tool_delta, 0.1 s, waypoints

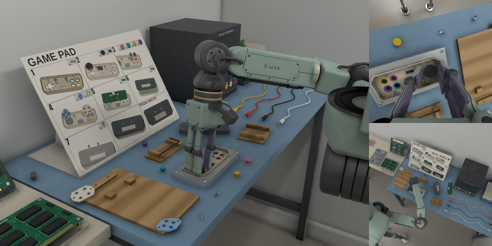R 40 451 786, -8 98 -17, -73 -18 -66, 33. Base. Camera 487, 0 41 91, 100 0 0

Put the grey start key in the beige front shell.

R500501494500501500500 B500500500
